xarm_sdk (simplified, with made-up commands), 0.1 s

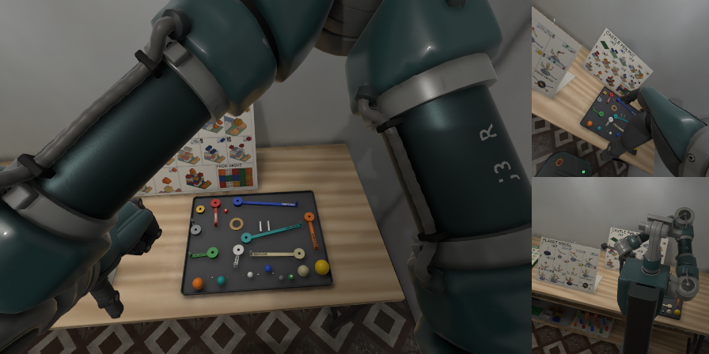R 267 168 367, 0 0 -100, 100 0 0, 96, tips 15 -12 123, 23 105 124, 6 106 125, -10 41 66, -21 39 60. Base. Head -5 52. Camera 128 -7 705, 62 -5 -78, -8 -100 0
arm.set_servo_cartesian([267.2, 168.1, 367.2, -179.9, 0.0, 90.0])
arm.set_gripper_position(850)
arm.move_thumb(15.1, -12.2, 123.0)
arm.move_index(23.2, 105.0, 124.5)
arm.move_middle(6.1, 106.2, 125.3)
arm.move_ring(-9.8, 40.5, 66.3)
arm.move_little(-21.1, 39.0, 60.0)
base.move(0.0, 0.0, 0.0)
head.move(-4.6, 51.5)

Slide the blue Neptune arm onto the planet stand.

arm.set_servo_cartesian([293.7, 174.9, 348.1, -179.8, 0.0, 91.5])
arm.set_gripper_position(725)
arm.move_thumb(15.1, -0.2, 124.0)
arm.move_index(23.2, 91.0, 125.5)
arm.move_middle(6.1, 94.1, 125.3)
arm.move_ring(-9.8, 40.5, 66.2)
arm.move_little(-20.5, 38.3, 60.5)
base.move(-0.1, 0.3, 0.0)
